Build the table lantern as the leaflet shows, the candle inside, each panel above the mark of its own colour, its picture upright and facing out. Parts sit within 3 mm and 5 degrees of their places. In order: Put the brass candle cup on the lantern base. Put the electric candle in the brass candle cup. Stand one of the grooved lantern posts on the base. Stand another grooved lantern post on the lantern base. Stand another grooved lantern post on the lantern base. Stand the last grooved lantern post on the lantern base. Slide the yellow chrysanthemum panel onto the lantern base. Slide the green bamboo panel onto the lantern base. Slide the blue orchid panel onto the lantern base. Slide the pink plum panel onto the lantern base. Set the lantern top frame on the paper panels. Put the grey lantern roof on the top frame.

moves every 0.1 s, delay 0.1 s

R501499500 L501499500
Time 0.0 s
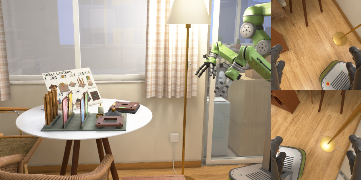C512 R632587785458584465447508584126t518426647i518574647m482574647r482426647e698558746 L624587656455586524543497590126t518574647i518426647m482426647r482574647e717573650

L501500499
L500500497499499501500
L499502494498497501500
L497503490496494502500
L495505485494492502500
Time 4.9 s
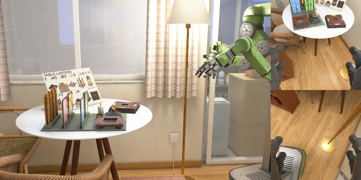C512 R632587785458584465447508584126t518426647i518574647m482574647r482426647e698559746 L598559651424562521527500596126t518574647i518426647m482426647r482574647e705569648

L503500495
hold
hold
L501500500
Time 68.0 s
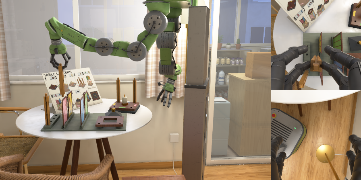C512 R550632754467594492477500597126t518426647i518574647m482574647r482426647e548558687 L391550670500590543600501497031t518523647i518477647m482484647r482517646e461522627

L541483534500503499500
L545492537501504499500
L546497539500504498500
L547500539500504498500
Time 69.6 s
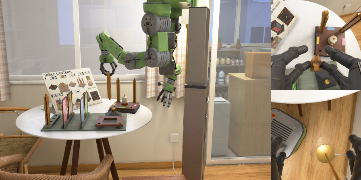C512 R550632754467594492477500597126t518426647i518574647m482574647r482426647e548558687 L456573726508590542598500482031t518523647i518477647m482484647r482517646e498543644

L520524515
L513517509501501500500
L506508503
Le499505502
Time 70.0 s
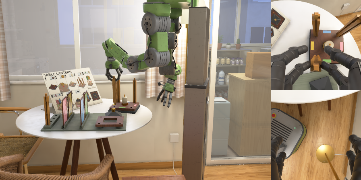C512 R550632754467594492477500597126t518426647i518574647m482574647r482426647e548558687 L464582732508590543598500480031t518523647i518477647m482484647r482517646e502547645

L501499499
hold
L501499499
L500501498
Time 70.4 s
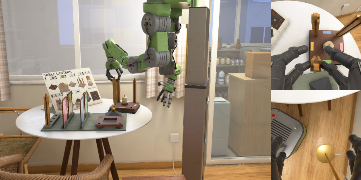C512 R550632754467594492477500597126t518426647i518574647m482574647r482426647e548558687 L464582732509590543598500480031t518523647i518477647m482484647r482517646e502548646

L499503498
L499506498500499501500
L499507498
L500509498
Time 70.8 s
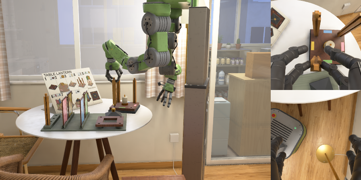C512 R550632754467594492477500597126t518426647i518574647m482574647r482426647e549558687 L463585732508590543598501481031t518523647i518477647m482484647r482517646e502549645

L500509499
L501510499
L501509499
hold
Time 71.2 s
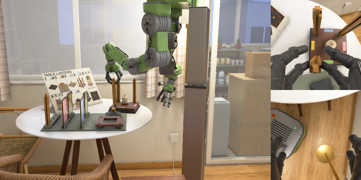C512 R550632754466594492477500597126t518426647i518574647m482574647r482426647e548558687 L463588732507590543598501481031t518523647i518477647m482483647r482517646e503550645

hold
Lm500500499r500499501
Lm500501498r500499502
hold
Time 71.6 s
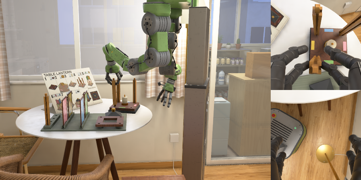C512 R550632754466594492477500597126t518426647i518574647m482574647r482426647e548558687 L463589732507590543598501481031t518523647i518477647m482483647r482517647e503551644

L501498499m500503498r500497501
L501496499m500504499r500495499
L501494499r500494497
L501493499
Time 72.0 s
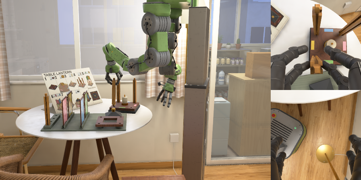C512 R550632754467594492477500597126t518426647i518574647m482574647r482426647e548558687 L463588732507590543598501481031t518523647i518477647m482483646r482518649e503551644

L501494499
L501495499
L500496500
hold
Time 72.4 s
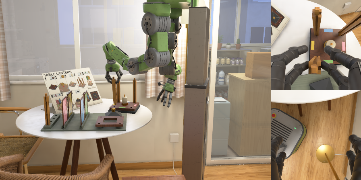C512 R550632754466594492477500597126t518426647i518574647m482574647r482426647e548558687 L463586732507590543598501481031t518523647i518477647m482482646r482517647e503550645

L501499499
hold
hold
L501500499500501501500
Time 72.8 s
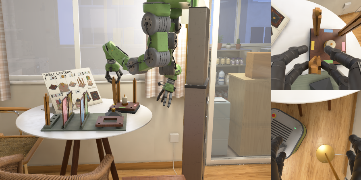C512 R550632754467594492477500597126t518426647i518574647m482574647r482426647e548558687 L463586732507590543598501481031t518523647i518477647m482482646r482517647e503550645

L502502499500501502500
L502505499500502503500
L502506498500502503500
L502507498500501502500
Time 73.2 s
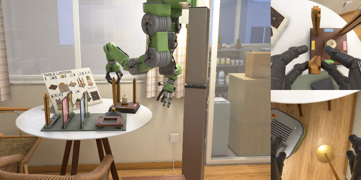C512 R550632754467594492477500597126t518426647i518574647m482574647r482426647e548558687 L463588732506590543598504479031t518523647i518477647m482482646r482517647e503551644

L502508498
L501508499
L500509499m500502501r500500499
L500508499m500503501
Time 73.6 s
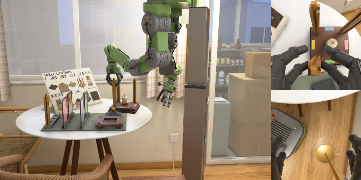C512 R550632754466594492477500597126t518426647i518574647m482574647r482426647e548558687 L464591732505590543597505478031t518523647i518477647m482482646r482516647e504552644

L501507499m500505501
L501503499m500507499
Lm500508498r500497500
Lm500507496r500495500
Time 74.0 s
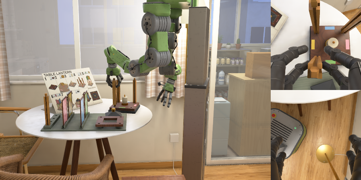C512 R550632754467594492477500597126t518426647i518574647m482574647r482426647e548558687 L464593732505590543597505478031t518523647i518477647m482484648r482518646e504553643

hold
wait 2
L500500499
L500500498
hold
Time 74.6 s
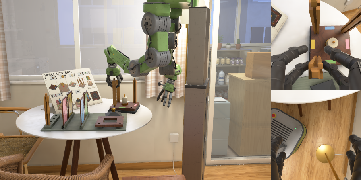C512 R550632754466594492477500597126t518426647i518574647m482574647r482426647e548558687 L464593731505590543597505478031t518523647i518477647m482485646r482519648e504553643

hold
hold
Lm500501500r500496498
Lm500500501r500494497
Lm500501500r500492496
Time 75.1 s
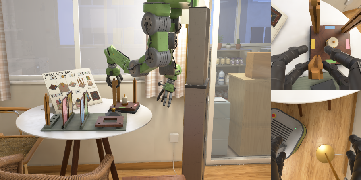C512 R550632754466594492477500597126t518426647i518574647m482574647r482426647e548558687 L463593731505590543597505478031t518523647i518477647m482484646r482519647e504553643

Lr500491497
Lm500505497
Lm500508496
hold
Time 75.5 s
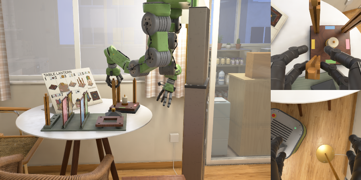C512 R550632754467594492477500597126t518426647i518574647m482574647r482426647e548558687 L463593731505590543597505478031t518523647i518477647m482481647r482515646e504553643

hold
hold
L500498499
L500496499
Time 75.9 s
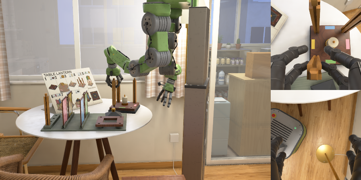C512 R550632754466594492477500597126t518426647i518574647m482574647r482426647e548558687 L463593731505590543597505478031t518523647i518477647m482482646r482516646e504553643

L500495499
L500496500
L500497500
L500497500
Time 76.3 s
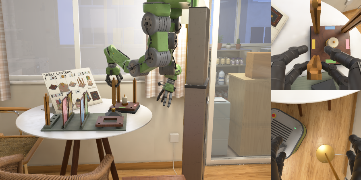C512 R550632754466594492477500597126t518426647i518574647m482574647r482426647e548558687 L463592731505590543597505478031t518523647i518477647m482482646r482516646e504552643

hold
hold
hold
hold
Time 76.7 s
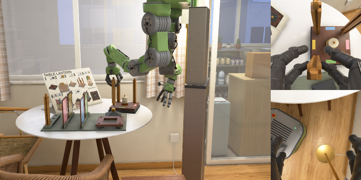C512 R550632754467594492477500597126t518426647i518574647m482574647r482426647e548558687 L463592732505590543597505478031t518523647i518477647m482482646r482516646e504552644

L501500499
L502501499499500500500
L502501499
L502501500499500500500
L501501500499500499500
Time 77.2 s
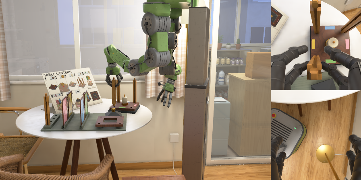C512 R550632754467594492477500597126t518426647i518574647m482574647r482426647e548558687 L463592732505591542597505478031t518523647i518477647m482482646r482516646e504552644

hold
hold
hold
L501500499
L502501499
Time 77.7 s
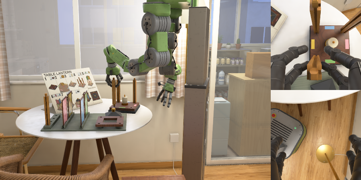C512 R550632754467594492477500597126t518426647i518574647m482574647r482426647e548558687 L463593732506591541598503478031t518523647i518477647m482482646r482516646e503552645

L502503499
L501505499
L500507499
L500507499499500501500
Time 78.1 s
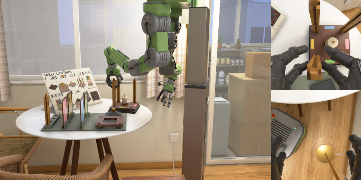C512 R550632754466594492477500597126t518426647i518574647m482574647r482426647e548558687 L464594732506591541598503478031t518523647i518477647m482482646r482516646e504552644

L501507499
L501506499500500500500
hold
hold
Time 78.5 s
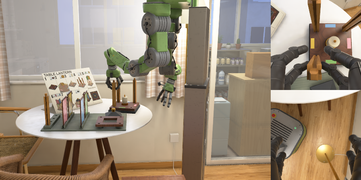C512 R550632754467594492477500597126t518426647i518574647m482574647r482426647e548558687 L464597732506591540597504478031t518523647i518477647m482482646r482516646e504553644

hold
Lt500501500i500499500m500492500r500509500
Lm500490499r500509499
hold
L501500499m500494500r500507500
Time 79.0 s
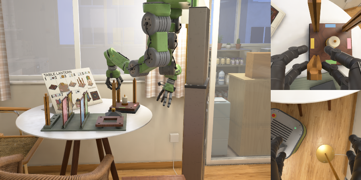C512 R550632754466594492477500597126t518426647i518574647m482574647r482426647e548558687 L463597732506591540598504478032t518524647i518476647m482478646r482520646e504553644

Lm500500501r500503501
Lm500502501r500500501
hold
hold
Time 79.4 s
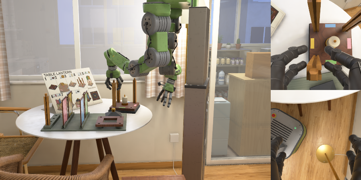C512 R550632754466594492477500597126t518426647i518574647m482574647r482426647e548558687 L464598732506591540598504478032t518524647i518476647m482474646r482526646e504553644

hold
hold
Re500499500 L501493499t500499500i500501500m500502500r500499500e499502501
L501486499
L501474499
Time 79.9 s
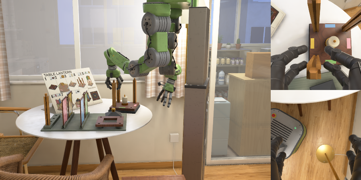C512 R550632754466594492477500597126t518426647i518574647m482574647r482426647e548558687 L464596732506591541598504478032t518524647i518476647m482476646r482524646e504554644

L500465498
L497459496500498500500
L493460491500496500500
L486469484500492500500
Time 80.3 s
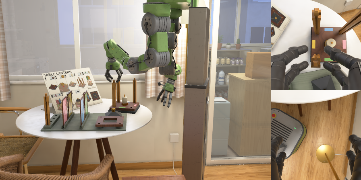C512 R550632754466594492477500597126t518426647i518574647m482574647r482426647e548558687 L463582731505591541598504480030t518523647i518477647m482477646r482524646e503549645

L479479477500488499500
L473490470500484499500
L469497466500482500500
L467500464500481500500
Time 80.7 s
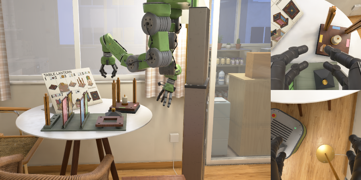C512 R550632754466594492477500597126t518426647i518574647m482574647r482426647e548558687 L453575721498591541600503498030t518523647i518477647m482477646r482524646e502546642

L467500464500480500500
L467500464500480500500
L466500464500480500500
L467500464500481500500
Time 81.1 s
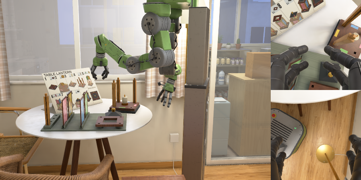C512 R550632754466594492477500597126t518426647i518574647m482574647r482426647e548558687 L438575706487591540596503526030t518523647i518477647m482477646r482524646e501547636

L467500464500481500500
L467500465500480500500
L467500465500480500500
L467500465500480501500
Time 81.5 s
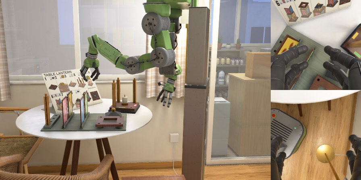C512 R550632754466594492477500597126t518426647i518574647m482574647r482426647e548558687 L424575692477591535586501552030t518523647i518477647m482477646r482524646e499547632

L467500464500480501500
L467500465500481501500
L467500465500481501500
L467500465500480501500
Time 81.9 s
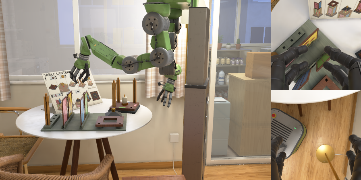C512 R550632754466594492477500597126t518426647i518574647m482574647r482426647e548558687 L410575677468591528568501573030t518523647i518477647m482477646r482524646e495546629

L467500465500480501500
L466499465501481501500
L467499465500481501500
L467500466500480501500
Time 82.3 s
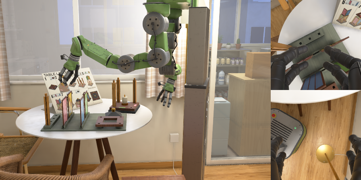C512 R550632754466594492477500597126t518426647i518574647m482574647r482426647e548558687 L395576662462590519545500589030t518523647i518477647m482477646r482524646e489544627

L466500466500480501500
L466500465500480501500
L467500466500481501500
L471502470500483501500
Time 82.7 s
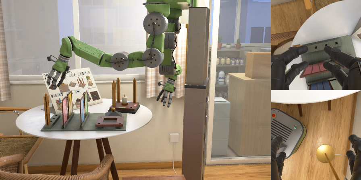C512 R550632754466594492477500597126t518426647i518574647m482574647r482426647e548558687 L381576647458590508518500598030t518523647i518477647m482477646r482524646e481541626

L476504474500485501500
L483506482500489501500
L490506489500494501500
L496504496
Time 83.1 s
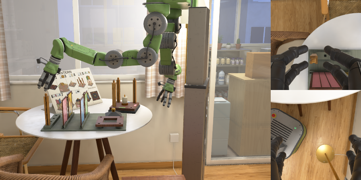C512 R550632754466594492477500597126t518426647i518574647m482574647r482426647e548558687 L371578637457590500500500600030t518523647i518477647m482477646r482524646e473538624

L500501499500499501500
hold
hold
hold
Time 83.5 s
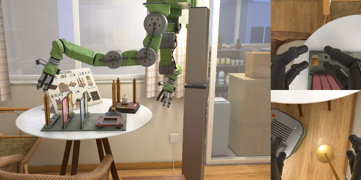C512 R550632754466594492477500597126t518426647i518574647m482574647r482426647e548558687 L371579637456590500498500600030t518523647i518477647m482477646r482524646e472538624

hold
L501499501
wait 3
L501507500
L501515499
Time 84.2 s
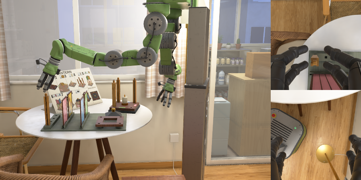C512 R550632754467594492477500597126t518426647i518574647m482574647r482426647e548558687 L371579637456590499498500600030t518523647i518477647m482477646r482524646e472538624

L501522498500499500500
L501523498
L501519499
L502512500
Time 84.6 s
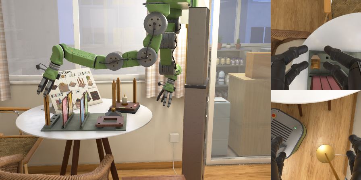C512 R550632754467594492477500597126t518426647i518574647m482574647r482426647e548558687 L370587637457590499497500600030t518523647i518477647m482477646r482524646e473541624

hold
L501501500
hold
hold
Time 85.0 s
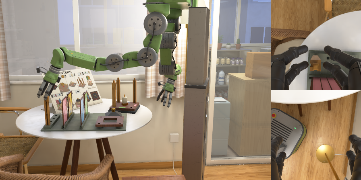C512 R550632754467594492477500597126t518426647i518574647m482574647r482426647e548558687 L371590637456590499497500600030t518523647i518477647m482477646r482524646e474542624

Lm500507501r500493501
hold
Lm500506500
hold
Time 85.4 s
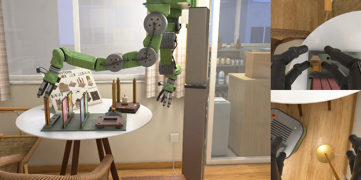C512 R550632754467594492477500597126t518426647i518574647m482574647r482426647e548558687 L370591637456590499497500600030t518523647i518477647m482482647r482519647e474542624

Lm500502499r500497499
Lm500503499r500495498
Lm500505498r500494497
Lm500506498r500493497
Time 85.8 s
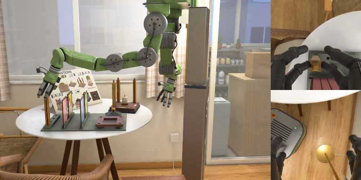C512 R550632754467594492477500597126t518426647i518574647m482574647r482426647e548558687 L371591637456590499497500600030t518523647i518477647m482482647r482517647e474542624

Lm500507498r500493497
Lm500508498r500493498
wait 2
L501493500
L502485501
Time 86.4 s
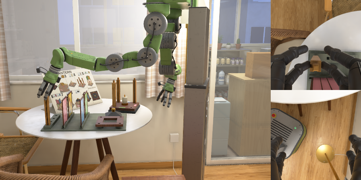C512 R550632754467594492477500597126t518426647i518574647m482574647r482426647e548558687 L371591637456590499497500600030t518523647i518477647m482483647r482517646e474542624

L503474503500502500500
L506464507500506500500
L510456514500510500500
L515452520500514500500
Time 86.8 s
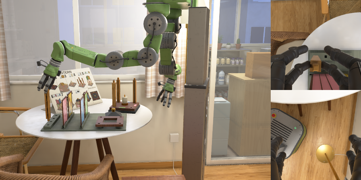C512 R550632754467594492477500597126t518426647i518574647m482574647r482426647e548558687 L372579639456590501503500600030t518523647i518477647m482483647r482517647e474539624

L518451525500518500500
L520451528500521499500
L521452529500523499500
L522454530500523499500
